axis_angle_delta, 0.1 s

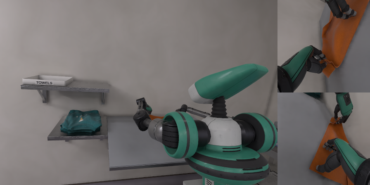R 621 -23 846, 0 0 -100, 80 60 0, 72, tips 15 4 125, 21 90 126, 4 90 125, -13 91 122, -27 92 108. L 803 128 893, 53 8 -84, -28 96 -9, 1, tips 14 -44 122, 22 -60 125, 4 -59 124, -13 -56 122, -27 -57 109. Base. Camera -474 525 1354, 95 -23 -19, -22 -97 9

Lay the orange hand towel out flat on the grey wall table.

right position: 0.0 0.2 -0.6; rotation: 0.49 -0.28 0.83 0.1; gripper: 7.2; thumb: 0.0 0.1 0.0; index: 0.0 0.0 0.0; middle: 0.0 0.0 0.0; ring: 0.0 0.0 0.0; little: 0.0 0.0 0.0
left position: 0.0 0.0 0.0; rotation: 0.26 -0.52 0.81 0.1; gripper: 0.0; thumb: 0.5 -2.4 -1.3; index: -0.2 1.7 -0.7; middle: 0.1 0.7 -0.3; ring: 0.0 0.0 0.0; little: 0.0 0.0 0.0
base: 0.0 0.0 0.0
